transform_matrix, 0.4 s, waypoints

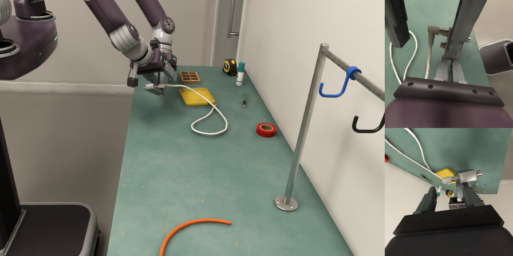R 512 -69 136, 49 51 -71, -86 40 -30, 61. L 501 -35 77, -4 -58 -81, -89 39 -24, 11. Camera 496 -1139 557, 10 87 -49, 100 -8 6
right matrix: -0.134 -0.863 0.487 0.512 -0.763 0.403 0.505 -0.069 -0.633 -0.304 -0.713 0.136; gripper: 0.061
left matrix: -0.460 -0.887 -0.037 0.501 -0.711 0.393 -0.583 -0.035 0.531 -0.242 -0.812 0.077; gripper: 0.011

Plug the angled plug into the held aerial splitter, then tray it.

right matrix: -0.134 -0.863 0.488 0.508 -0.762 0.404 0.506 -0.068 -0.633 -0.304 -0.712 0.135; gripper: 0.090
left matrix: -0.460 -0.887 -0.036 0.501 -0.711 0.393 -0.583 -0.034 0.532 -0.243 -0.811 0.077; gripper: 0.000
